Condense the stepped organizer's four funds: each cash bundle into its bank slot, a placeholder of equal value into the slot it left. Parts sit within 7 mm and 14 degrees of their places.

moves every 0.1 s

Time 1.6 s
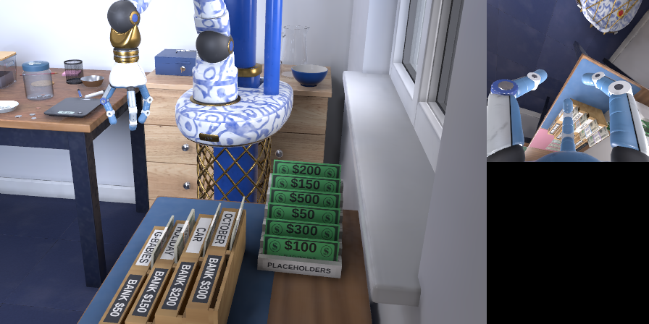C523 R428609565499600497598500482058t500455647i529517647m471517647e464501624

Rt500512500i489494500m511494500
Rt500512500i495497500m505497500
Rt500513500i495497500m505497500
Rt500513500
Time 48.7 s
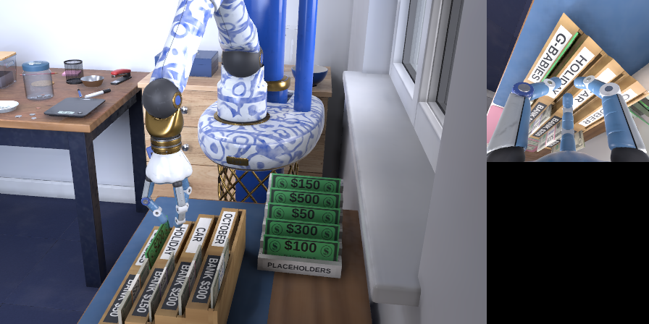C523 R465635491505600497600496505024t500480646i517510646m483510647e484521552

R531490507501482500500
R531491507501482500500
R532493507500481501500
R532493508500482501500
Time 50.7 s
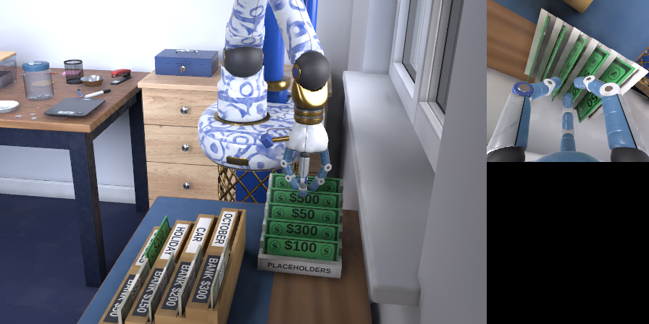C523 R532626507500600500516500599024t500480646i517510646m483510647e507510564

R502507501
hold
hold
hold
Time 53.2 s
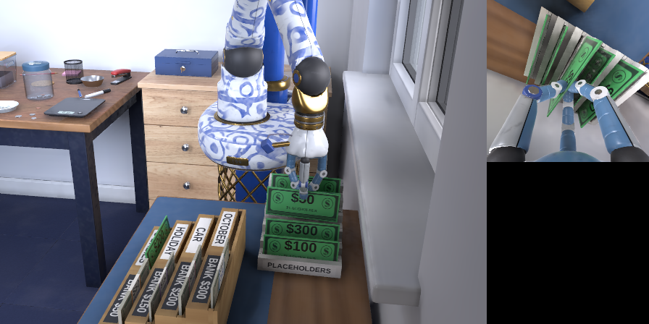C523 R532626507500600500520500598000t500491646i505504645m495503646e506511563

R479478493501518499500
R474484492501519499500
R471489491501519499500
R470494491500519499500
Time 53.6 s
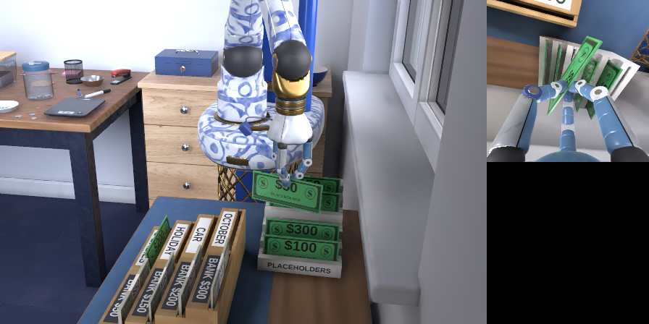C523 R523619504502600501543499590000t500491646i505504645m495504646e502508566

R469497491500519500500
R469498491501519500500
R469499490501519499500e495503496
R469500490500519499500
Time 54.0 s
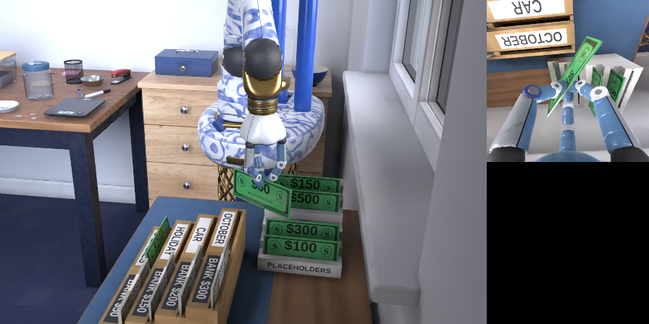C523 R508618499504600501569497572000t500491646i505504645m495504646e499509565

R469500491500519500500
R468500491500519500500
R469500491500519499500
R470500490500519499500
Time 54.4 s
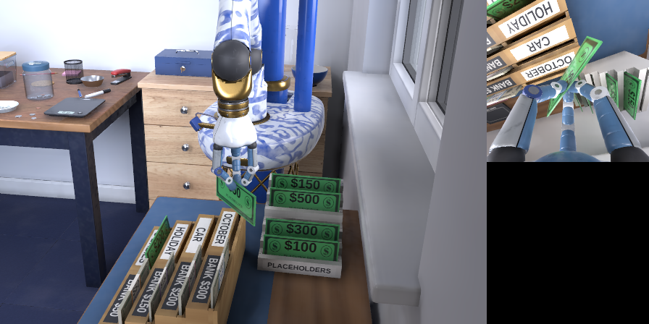C523 R494618495505600500587496549000t500491646i505504645m495504646e495510563

R470501491501519499500
R469502491501519500500
R469504490500519500500
R471508491500519499500
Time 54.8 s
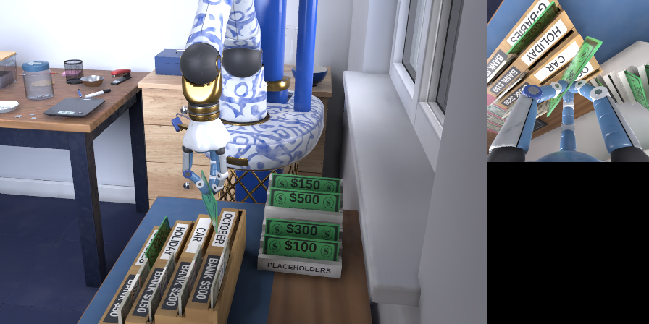C523 R481619491506600499597494523000t500491646i505504645m495504646e491514559

R472512492500519499500
R476518493500519499500
R482523495500518500500
R490521497500513500500
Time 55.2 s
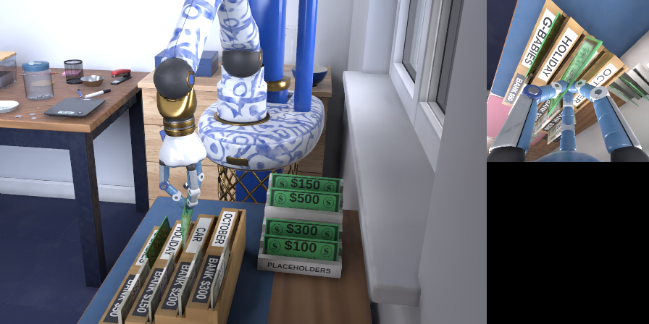C523 R471627488507600498600493495000t500491646i505504645m495504646e487519553

R497516499500509500500
R499508500
hold
hold
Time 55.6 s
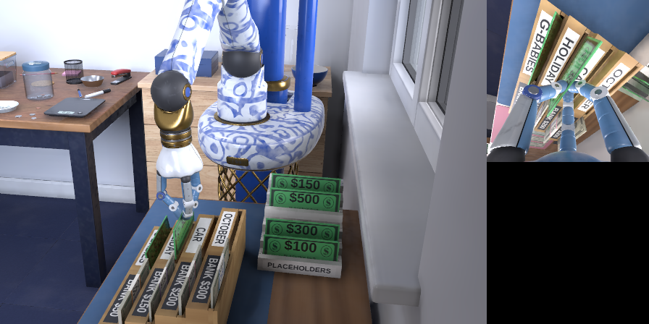C523 R470631487507600497599493487000t500491646i505504645m495504646e486521551

hold
hold
R501501501
R501503502500500501500
R501505502499499502500
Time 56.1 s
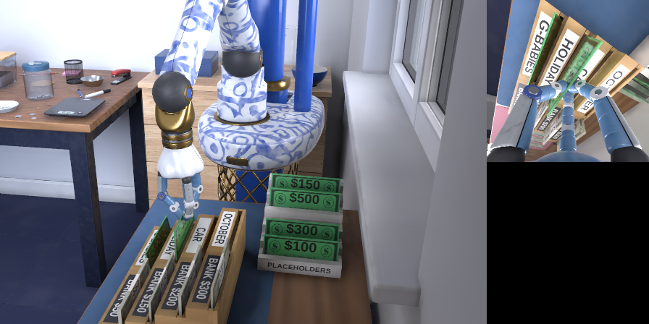C523 R470632488506600498599493487000t500491646i505504645m495504646e487521552

R500505502
R500505501
R500505500
R500505500
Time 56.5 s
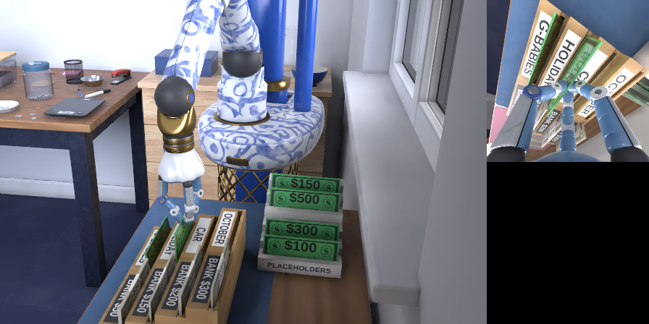C523 R470634488505600497599494488000t500491646i505504645m495504646e487521551

R500505501
R500505500
R501505500
R501505500
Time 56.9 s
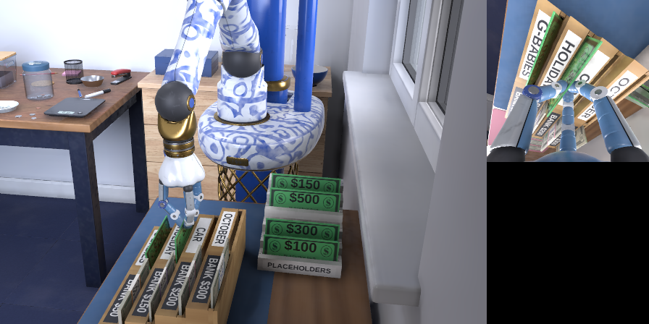C523 R470637488505600497599494488000t500491646i505504645m495504646e486523550

R500505500
R500505500
R500505500
R500505500
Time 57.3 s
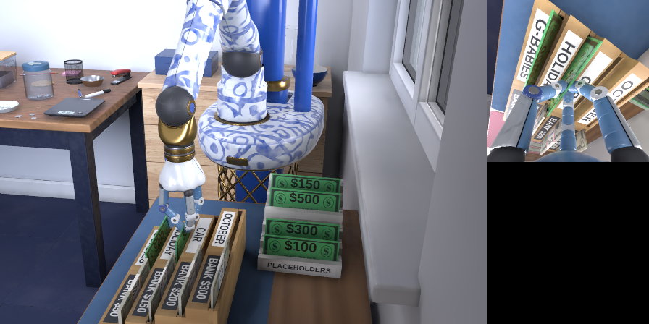C523 R470639488505600497599494488000t500491646i505504645m495504646e486524549

R500505500
R500505500
R500504500
hold
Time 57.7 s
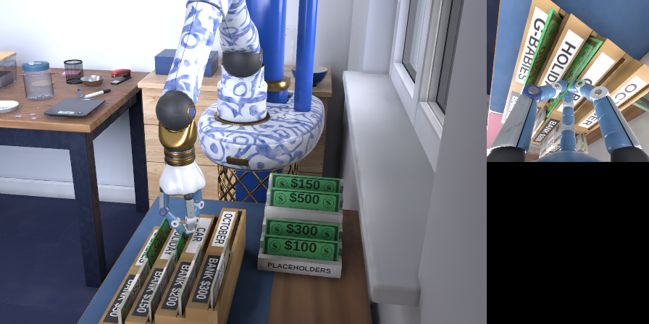C523 R470641488505600497599494488000t500490646i505504645m495503646e486525548

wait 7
Rt500518489i478487483m522487482
R500500501t500507497i491495495m509495495
Rt500499500i501500500m499500500
R500500500t500499500i501500500m499500500
Rt500499499i501501499m499501499
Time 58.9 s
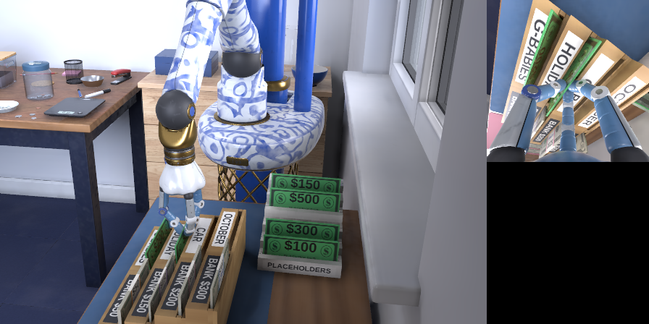C523 R470641488505600497599494488002t500488647i507504646m494504646e486525548

Rt500499499i501501499m498501499
Rt500496499i505503500m495503500
R500496500t500490500i509505501m490505501
R500487500t500492500e506494504
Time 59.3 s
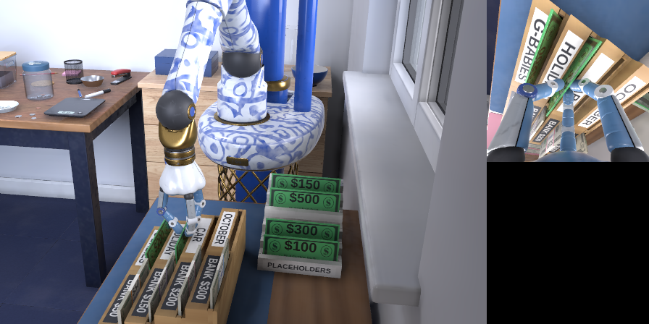C523 R470640488505600497599494488013t500483646i511507646m489507646e486524549

R504480501500497500500t500497501i506503501
R512480502500490501500m497502500
R518484503500485501500m498501500
R523488504500482501500
